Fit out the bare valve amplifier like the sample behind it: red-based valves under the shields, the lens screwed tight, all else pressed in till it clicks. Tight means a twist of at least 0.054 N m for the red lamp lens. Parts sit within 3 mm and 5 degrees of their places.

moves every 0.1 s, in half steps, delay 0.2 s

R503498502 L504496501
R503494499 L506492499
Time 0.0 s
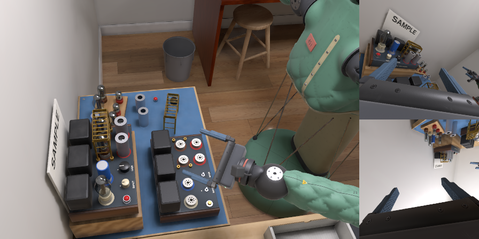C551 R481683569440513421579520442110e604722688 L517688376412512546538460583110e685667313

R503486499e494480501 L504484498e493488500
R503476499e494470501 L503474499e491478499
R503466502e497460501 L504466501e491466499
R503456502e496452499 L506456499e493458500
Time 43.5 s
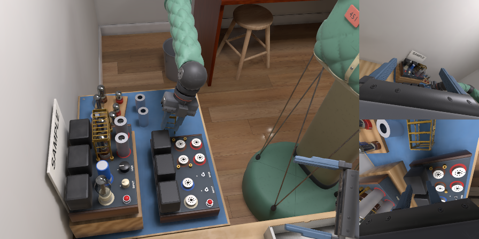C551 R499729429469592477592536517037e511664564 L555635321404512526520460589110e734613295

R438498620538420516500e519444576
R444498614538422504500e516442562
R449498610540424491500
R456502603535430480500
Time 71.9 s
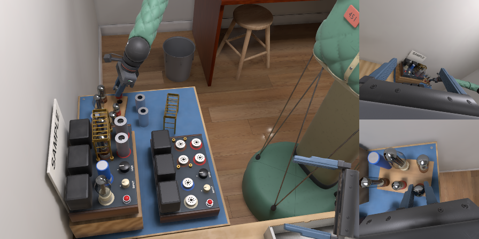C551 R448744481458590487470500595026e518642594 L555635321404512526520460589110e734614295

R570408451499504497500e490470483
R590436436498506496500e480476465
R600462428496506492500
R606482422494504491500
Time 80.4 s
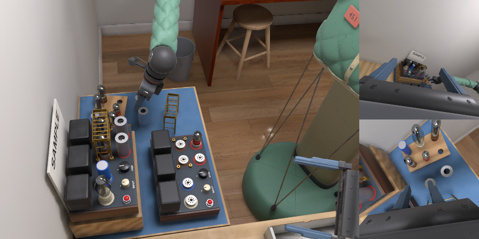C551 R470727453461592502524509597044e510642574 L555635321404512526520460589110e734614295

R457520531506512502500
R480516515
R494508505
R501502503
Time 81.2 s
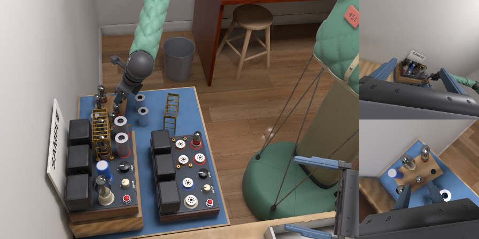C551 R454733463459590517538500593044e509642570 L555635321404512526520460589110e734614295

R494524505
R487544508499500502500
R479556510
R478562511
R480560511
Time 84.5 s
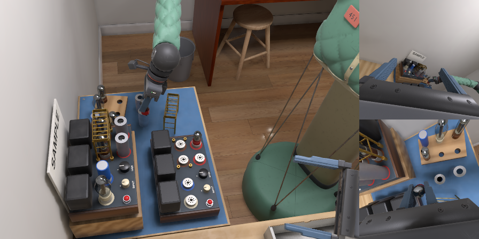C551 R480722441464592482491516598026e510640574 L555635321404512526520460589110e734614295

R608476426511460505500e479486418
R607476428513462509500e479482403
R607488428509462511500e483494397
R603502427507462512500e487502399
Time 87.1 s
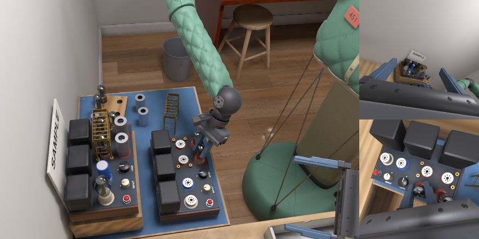C551 R527739407467590471435501576026e504649536 L555635321404512526520460589110e733613295

R501502503
hold
hold
hold
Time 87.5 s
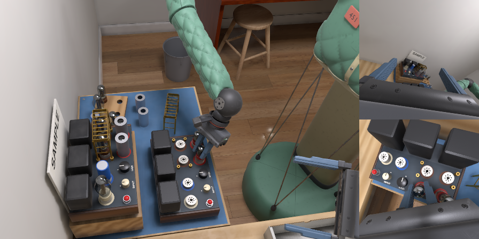C551 R527740407466590471435500576026e504650535 L555635321404512526520460589110e733614295

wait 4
R501502503
R499510502
R499514502
R499514502
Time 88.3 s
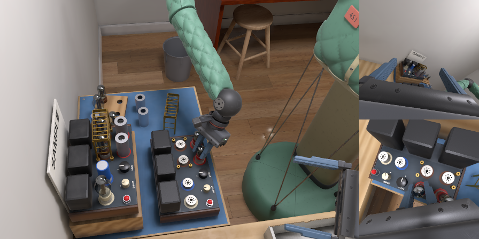C551 R526741407466590471435500576026e504650535 L555635321404512526520460589110e733613295

R497520501
R497524501
R496524502
hold
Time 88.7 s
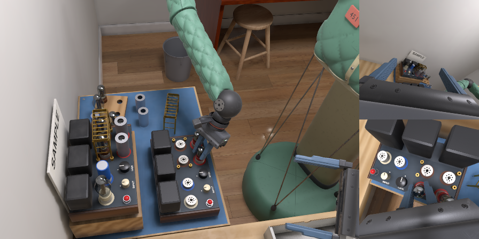C551 R527742407466589471435500576026e504651535 L555635321404511526520460589110e733613295

R496514502
R498506503
R499500504
R499496504
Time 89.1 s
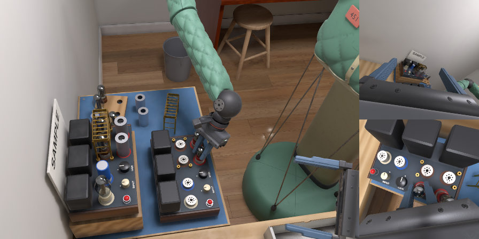C551 R527742407466589471435500576026e504651535 L555635321404512526520460589110e733614295

R499494504
hold
hold
hold
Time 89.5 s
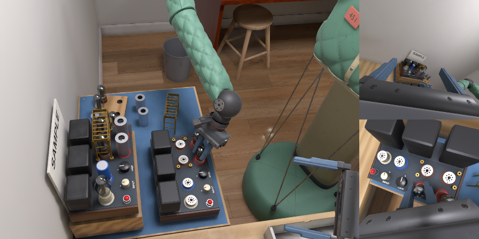C551 R527742407466589471435500576026e504651535 L555635321404512526520459589110e733613295

R501496503
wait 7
R501496503500500500516
hold
hold
hold
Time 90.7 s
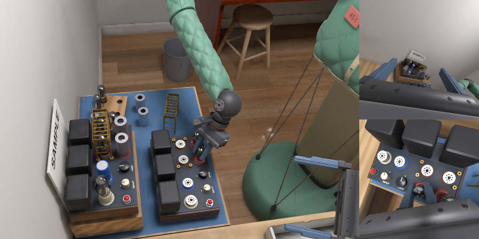C551 R527742407466589471435500576026e504651535 L555635321404512526520460589110e733613295

hold
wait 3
R501484503
R499468504
R495444507498502499500
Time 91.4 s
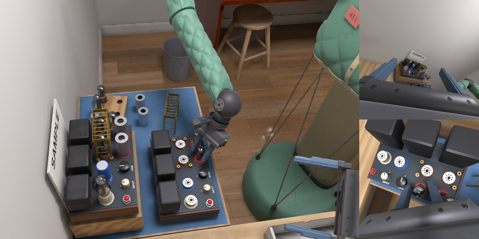C551 R527741407466590471435500576042e504651535 L555635321404512526520460589110e733613295

R486430510498506496507
R459430521496520488500
R429440534494534481500
R404460545490546479500
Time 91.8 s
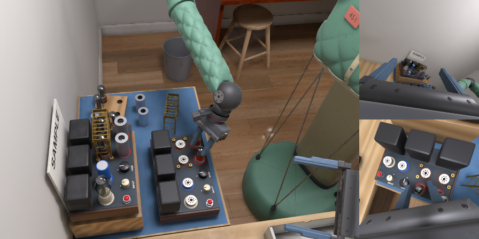C551 R525731408466590471437501577042e504645538 L555635321404512526520460589110e733613295

R386472550489552480500
R383484551486554485500e508504552
R380488551484556491500
R382492552485558494500
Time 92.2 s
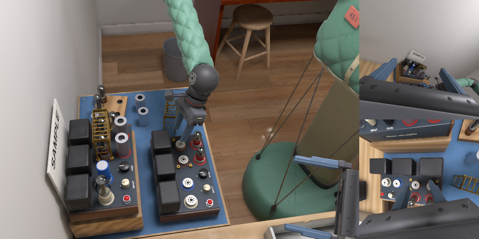C551 R506722416471592475464513592049e505643552 L555635321404512526520460589110e733613295

R383490551485556494500
R383490551485554494500
R379490553485556490500
R386494553492556480500
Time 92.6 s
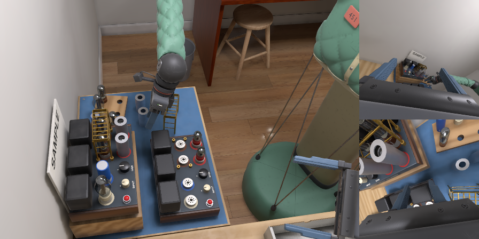C551 R481721426467592478505525597049e507644563 L555635321404512526520460589110e734614295

R389494553497558469500e494502477
R393496553505558460500
R395502554512556455500
R411516548513550460500
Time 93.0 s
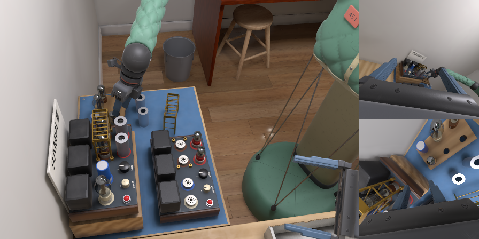C551 R456720437473595485547527584049e508645565 L555635321404512526520460589110e734614295

R424526540510544471500
R448536530507530486500
R472538520503516495500
R490528510503506499500
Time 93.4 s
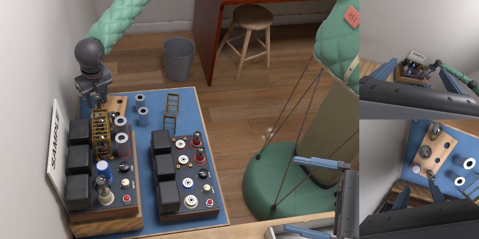C551 R436723447498600498579503561049e506647554 L555635321404512526520459589110e734614295

R498514506
hold
R502500501
hold
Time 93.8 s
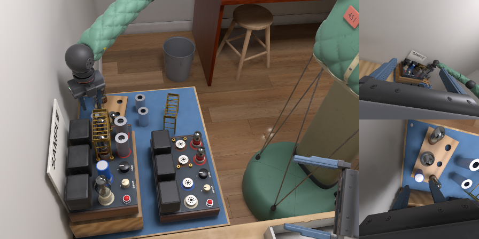C551 R432729449501600500584499554049e505650551 L555635321404512526520460589110e734614295

hold
R501512503499500502500
R502528504
R502552504
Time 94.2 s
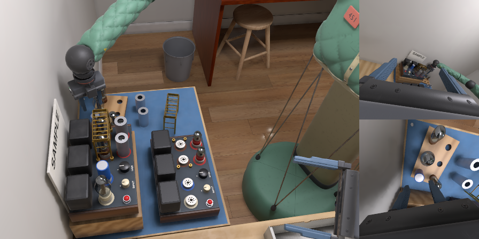C551 R432730449501600500584499555049e505650551 L555635321404512526520460589110e734614295

R502568504
R503576502
R502572501
R501558503
